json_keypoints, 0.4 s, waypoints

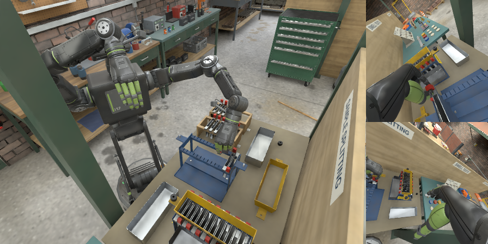R 428 9 624, 0 0 -100, 100 0 0, 96, tips 15 -12 123, 21 106 124, 4 106 125, -13 107 122, -28 104 102. L 567 304 313, -1 0 -100, -51 86 1, 4, tips 15 -32 125, 16 -57 126, 7 -45 63, -10 -43 56, -22 -41 51. Base. Camera 1046 -87 1024, -68 31 -67, 45 89 -5
{"right": {"points": [427.9, 9.1, 744.4, 369.7, 9.0, 624.5, 485.7, 8.9, 624.4], "thumb": [15.0, -12.0, 123.1], "index": [21.1, 105.6, 124.2], "middle": [4.0, 106.3, 125.3], "ring": [-12.5, 106.7, 121.6], "little": [-28.1, 104.4, 102.2]}, "left": {"points": [568.4, 303.9, 433.2, 561.3, 314.5, 313.3, 573.2, 294.2, 313.1], "thumb": [15.5, -32.3, 124.6], "index": [15.8, -56.8, 126.1], "middle": [6.8, -44.9, 62.7], "ring": [-9.7, -42.7, 55.7], "little": [-21.6, -41.4, 50.9]}, "base": [0.0, 0.0, 0.000]}

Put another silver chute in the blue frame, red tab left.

{"right": {"points": [426.9, 10.1, 744.9, 368.8, 9.8, 624.9, 484.8, 9.7, 624.8]}, "left": {"points": [571.0, 305.6, 370.6, 565.1, 314.4, 250.6, 575.0, 297.0, 250.5], "thumb": [16.1, -43.7, 121.3], "index": [17.0, -48.0, 123.4], "middle": [6.8, -45.0, 62.9], "ring": [-9.8, -42.9, 55.3], "little": [-20.9, -40.6, 51.6]}, "base": [0.0, 0.1, 0.000]}
